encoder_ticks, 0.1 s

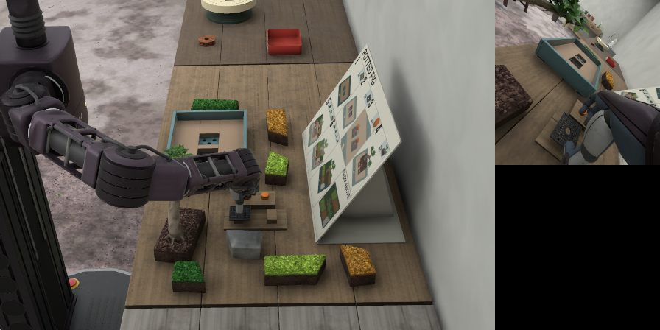R joints 95 50 -116 96 127 -44 -64, 469 -133 42, 0 0 -100, 3 100 0, 34, tips 13 7 93, 13 71 93, 5 36 62, -8 34 55, -18 32 50. Torso joints 583. Base. Camera 496 -1222 957, 0 80 -59, 100 -1 -2
3130,2615,724,3145,3489,1545,1321,34,13,7,93,13,71,93,5,36,62,-8,34,55,-18,32,50,583,0,0,2048

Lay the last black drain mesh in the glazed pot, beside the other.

3119,2614,725,3139,3488,1548,1314,34,13,7,93,13,71,93,5,36,62,-8,34,54,-18,32,50,583,0,0,2048
